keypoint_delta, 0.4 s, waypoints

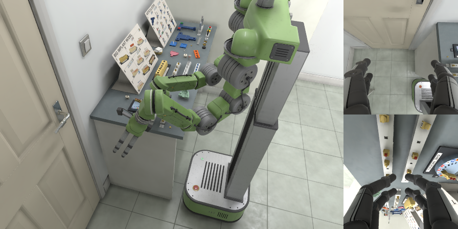R -22 1008 1096, 5 87 49, -99 -1 11, 18, tips 18 -17 147, 18 17 147, -18 17 147, -18 -17 146. L -149 787 638, -44 89 12, 26 0 97, 126, tips 18 74 147, 18 -74 147, -18 -74 147, -18 74 147. Base. Camera 1085, 2 71 70, 100 -3 0

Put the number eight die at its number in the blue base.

R524523490523498491516499504t500500500i500501500m500500500r500500500 L500500500 B500500500
